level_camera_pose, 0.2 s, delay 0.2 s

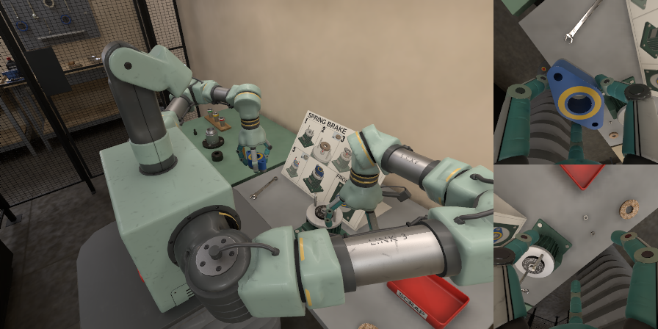R 225 557 492, 1 100 0, -72 0 -69, 115, tips 0 -67 147, 56 33 147, -56 33 148. L -27 545 793, 1 100 0, 86 0 51, 55, tips 0 39 147, 30 -17 146, -29 -15 146. Base. Camera 758, -6 57 82, 99 10 0
R556639373501600500428500431115t500500500i500500500m500500500 L493636448501600500586500551055t500500500i500500500m500500500 B500500500

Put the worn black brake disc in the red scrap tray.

R548639398501600500417501444088t500512500i486492500m514492499 L489636452500600500586500551040t500481495i491515495m506510496
